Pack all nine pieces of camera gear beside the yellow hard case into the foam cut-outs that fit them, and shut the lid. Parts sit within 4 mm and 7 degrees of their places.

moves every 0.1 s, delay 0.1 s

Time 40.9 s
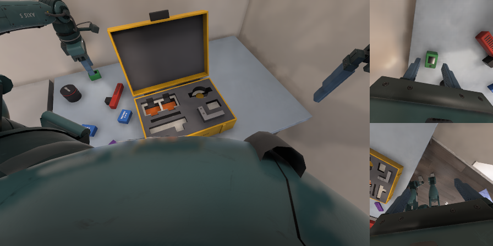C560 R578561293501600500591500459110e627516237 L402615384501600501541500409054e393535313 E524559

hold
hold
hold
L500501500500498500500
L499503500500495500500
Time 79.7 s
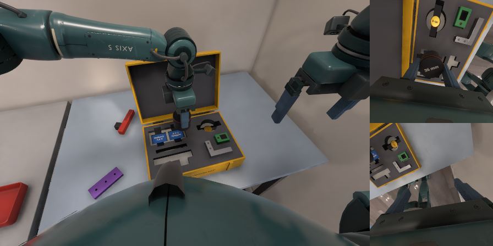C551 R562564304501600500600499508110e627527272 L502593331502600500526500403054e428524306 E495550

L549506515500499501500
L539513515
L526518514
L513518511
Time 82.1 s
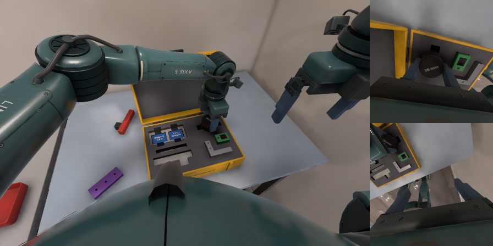C551 R562564304501600500600499508110e627527272 L523610339500600500527500404054e457538307 E495550

hold
L500501500500500500510
hold
hold
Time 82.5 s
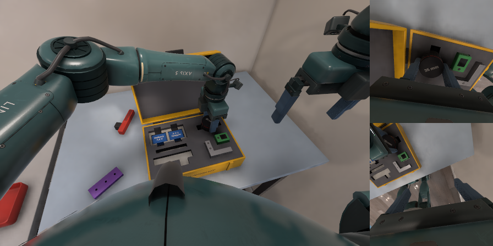C551 R562564304501600500600499508110e627527272 L523611339501600500527500404058e457538307 E495550

hold
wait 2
L500496500
L500491500
L500486500
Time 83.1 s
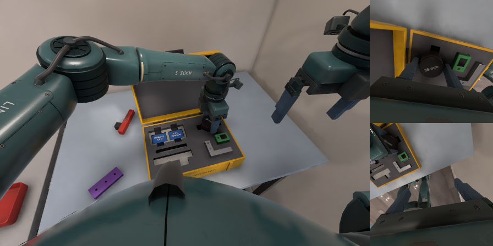C551 R562564304501600500600499508110e627527272 L523610339501600500527500404064e457538307 E495550

L498483499500500499540
L491477496500503497540
L482472492501506495540
L472480487502509491535e448481500
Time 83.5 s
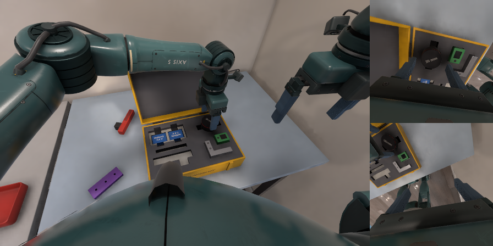C551 R562564304501600500600499508110e627527272 L520601338503600500524500403079e453534308 E495550

L465492483502512489500e438491497
L461500481501514488500
L461502480500514487500
L461504479499513487500
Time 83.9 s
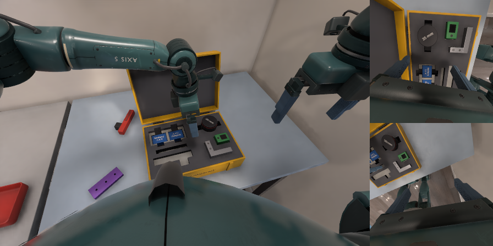C551 R562564304501600500600499508110e627527272 L508598332517598502509501400104e428530307 E495550

L461504480499513488500
L461504479499513488500
L461503479498514487500
L460503479497514487500
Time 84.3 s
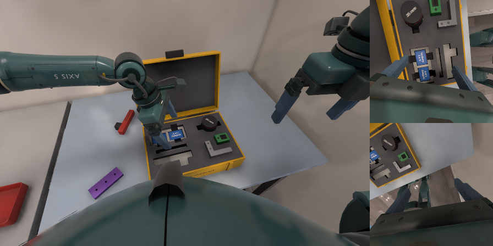C551 R562564304501600500600499508110e627527272 L489599322537593496487501401110e403536297 E495550

L460503479497513488500
L460503478496513489500
L460504478495514489500
L460505478495514488500
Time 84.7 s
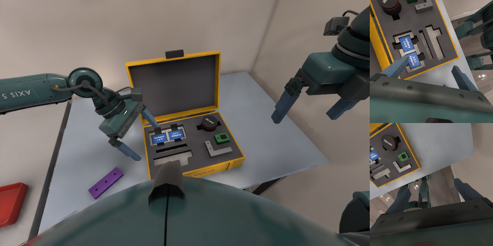C551 R562564304501600500600499508110e627527272 L472600313551584483468501405110e384543281 E495550

L459506478495514488500e479508467
L459509477494514489500e484505472
L459512478493514489500
L459517478493514490500
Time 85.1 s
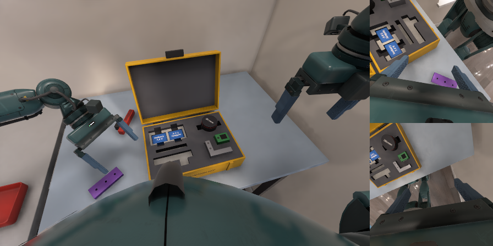C551 R562564304501600500600499508110e627527272 L454603304560573466450501414110e375547267 E495550

L461522479493513491500
L470526483494510493500
L480527489496506495500
L491522495498503498500
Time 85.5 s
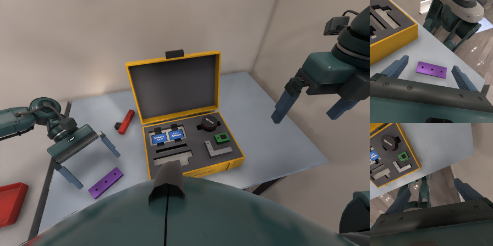C551 R562564304501600500600499508110e627527272 L439613296561561450436501423110e373551261 E495550

L497515498
L500509500
L500505500
hold
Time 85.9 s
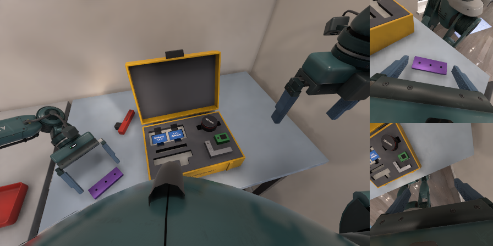C551 R562564304501600500600499508110e627527272 L438619295561560449435501424110e374554262 E495550

L500501500
hold
L500500500500501500500
hold
hold
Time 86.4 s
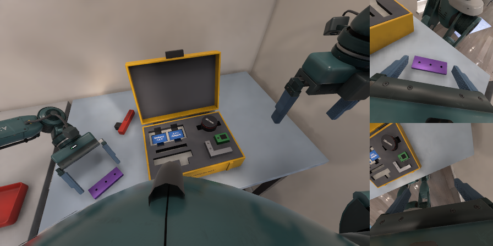C551 R562564304501600500600499508110e627527272 L438620295561560448435501424110e374554262 E495550

L500502500
L500504500
L500506499
L500507499
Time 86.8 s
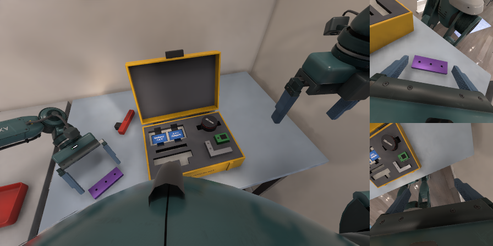C551 R562564304501600500600499508110e627527272 L438620295561560448435501424110e374555263 E495550

L500509499
L499510500
L500508500
L500505500
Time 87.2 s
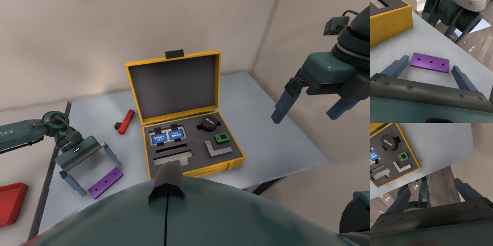C551 R562564304501600500600499508110e627527272 L438624295561560448435501424110e375556263 E495550

hold
L500501500
L500500500500500500478
hold
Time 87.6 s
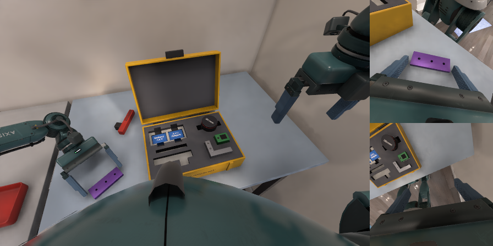C551 R562564304501600500600499508110e627527272 L438625295560560448435501424110e375557264 E495550

hold
hold
hold
hold
L500493501
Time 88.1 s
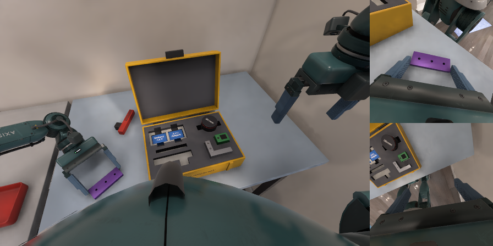C551 R562564304501600500600499508110e627527272 L438625295560560448435501424099e375557264 E495550

L501485501501500500500e497491499
L504476501503501502500
L508469502504503505500
L512468504507505508500
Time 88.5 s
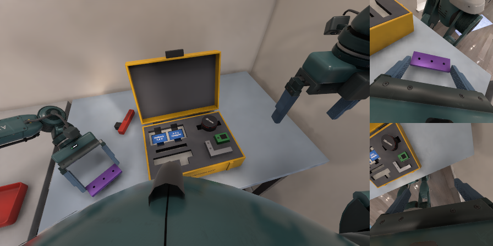C551 R562563304501600500600499508110e627527272 L439618295558563449434501425099e374553263 E495550

L517471505510506511500
L519477506512506512500
L520482506513506511500
L519487507513506511500
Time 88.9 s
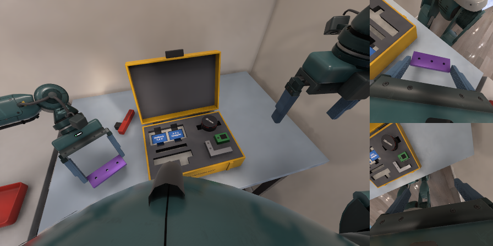C551 R562563304501600500600499508110e627527272 L445607297545577454428501430099e374547265 E495550

L519490507513506511500
L519492507513506511500e513489522
L519493507513506510500e515488523
L519495507514506510500e516489523
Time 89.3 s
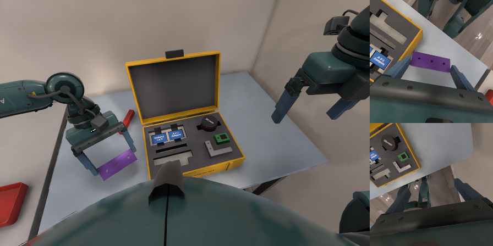C551 R562564304501600500600499508110e627527272 L453603299527591467422501437099e378543273 E495550

L520496508514507510500e519491525
L520496508514507509500e521490525
L520496508514506509500
L519496508515506509500
